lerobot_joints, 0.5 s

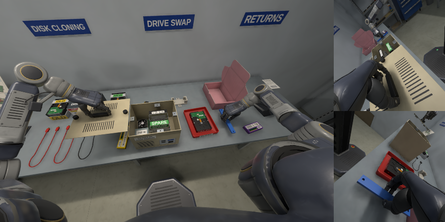R joints 70 73 -93 46 114 -90 -115, 430 -464 856, 0 0 -100, 3 100 0, 19, tips 15 28 125, 24 62 125, 6 62 126, -9 40 59, -21 40 54. L joints 55 70 -60 84 101 -102 -62, 459 235 1042, 0 0 -100, 3 100 0, 44, tips 15 -7 124, 15 -86 126, 6 -45 63, -10 -43 56, -22 -42 51. Torso joints 602. Base. Head -10 52. Camera 108 -13 1456, 60 -11 -79, -17 -98 0
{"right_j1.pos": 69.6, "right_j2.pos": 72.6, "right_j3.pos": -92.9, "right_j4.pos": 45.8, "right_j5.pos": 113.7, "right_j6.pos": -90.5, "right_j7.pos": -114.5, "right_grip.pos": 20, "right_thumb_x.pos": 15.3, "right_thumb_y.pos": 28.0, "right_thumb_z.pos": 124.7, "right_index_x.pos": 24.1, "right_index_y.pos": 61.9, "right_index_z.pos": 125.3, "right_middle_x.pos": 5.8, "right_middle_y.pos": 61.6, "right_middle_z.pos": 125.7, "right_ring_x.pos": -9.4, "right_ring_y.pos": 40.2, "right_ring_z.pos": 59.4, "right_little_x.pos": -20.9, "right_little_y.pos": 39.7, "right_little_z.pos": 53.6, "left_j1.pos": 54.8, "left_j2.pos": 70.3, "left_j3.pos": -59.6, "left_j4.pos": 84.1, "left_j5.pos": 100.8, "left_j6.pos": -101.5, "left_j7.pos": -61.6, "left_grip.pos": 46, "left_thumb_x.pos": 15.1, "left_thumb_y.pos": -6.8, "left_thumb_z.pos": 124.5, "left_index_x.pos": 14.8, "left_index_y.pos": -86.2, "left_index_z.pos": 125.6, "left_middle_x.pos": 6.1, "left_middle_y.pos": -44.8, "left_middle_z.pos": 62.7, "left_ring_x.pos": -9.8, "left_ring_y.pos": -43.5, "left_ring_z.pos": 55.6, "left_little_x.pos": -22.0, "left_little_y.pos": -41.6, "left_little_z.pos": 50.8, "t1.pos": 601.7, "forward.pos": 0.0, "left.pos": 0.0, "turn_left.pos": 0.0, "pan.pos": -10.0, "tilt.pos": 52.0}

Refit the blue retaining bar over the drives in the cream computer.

{"right_j1.pos": 71.3, "right_j2.pos": 74.8, "right_j3.pos": -91.2, "right_j4.pos": 50.9, "right_j5.pos": 113.9, "right_j6.pos": -91.8, "right_j7.pos": -110.2, "right_grip.pos": 4, "right_thumb_x.pos": 16.3, "right_thumb_y.pos": 47.0, "right_thumb_z.pos": 119.7, "right_index_x.pos": 22.1, "right_index_y.pos": 51.9, "right_index_z.pos": 122.3, "right_middle_x.pos": 5.4, "right_middle_y.pos": 51.7, "right_middle_z.pos": 121.7, "right_ring_x.pos": -10.0, "right_ring_y.pos": 41.9, "right_ring_z.pos": 55.9, "right_little_x.pos": -21.1, "right_little_y.pos": 41.1, "right_little_z.pos": 51.3, "left_j1.pos": 54.8, "left_j2.pos": 70.4, "left_j3.pos": -59.5, "left_j4.pos": 84.2, "left_j5.pos": 100.9, "left_j6.pos": -101.6, "left_j7.pos": -61.5, "left_grip.pos": 30, "left_thumb_x.pos": 16.2, "left_thumb_y.pos": -24.8, "left_thumb_z.pos": 123.5, "left_index_x.pos": 16.1, "left_index_y.pos": -68.7, "left_index_z.pos": 124.5, "left_middle_x.pos": 6.1, "left_middle_y.pos": -44.8, "left_middle_z.pos": 63.0, "left_ring_x.pos": -9.9, "left_ring_y.pos": -43.7, "left_ring_z.pos": 55.5, "left_little_x.pos": -21.5, "left_little_y.pos": -41.3, "left_little_z.pos": 51.2, "t1.pos": 601.9, "forward.pos": 0.0, "left.pos": -0.1, "turn_left.pos": 0.0, "pan.pos": -9.9, "tilt.pos": 52.0}
